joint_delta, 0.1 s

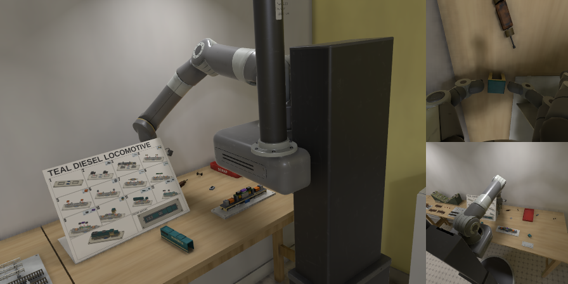R joints 8 77 34 68 -61 56 -162, 711 129 25, 0 0 -100, -100 -6 0, 44, tips 0 -37 158, 30 124 157, 0 30 160, -30 125 157. Torso joints 962. Base. Camera -531 580 596, 82 -50 -29, -54 -84 -9

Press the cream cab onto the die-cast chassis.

R499502500494500503496492t500503500i500500501m500495500r500500500 B500500500
